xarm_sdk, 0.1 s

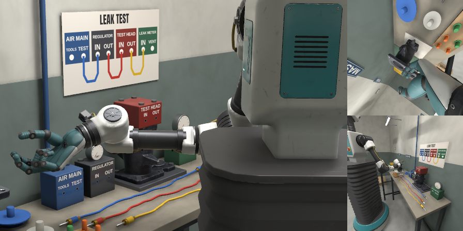R 536 -234 1051, 81 48 33, 33 9 -94, 32, tips 15 23 124, 24 70 126, 6 71 125, -10 40 66, -22 39 60. Base. Camera 230 1004 1411, -3 -97 -22, -100 3 1
arm.set_servo_cartesian([535.8, -234.4, 1051.3, -70.8, -5.0, -61.1])
arm.set_gripper_position(283)
arm.move_thumb(15.2, 23.4, 124.3)
arm.move_index(23.6, 70.2, 125.5)
arm.move_middle(6.0, 70.6, 125.2)
arm.move_ring(-10.0, 40.0, 66.3)
arm.move_little(-21.6, 39.1, 59.7)
base.move(0.0, 0.0, 0.0)

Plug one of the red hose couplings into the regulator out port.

arm.set_servo_cartesian([531.3, -253.6, 1041.1, -66.2, 11.8, -70.5])
arm.set_gripper_position(286)
arm.move_thumb(15.4, 23.3, 124.4)
arm.move_index(23.6, 70.3, 125.8)
arm.move_middle(6.0, 70.8, 125.2)
arm.move_ring(-10.1, 40.1, 65.9)
arm.move_little(-21.4, 39.1, 60.0)
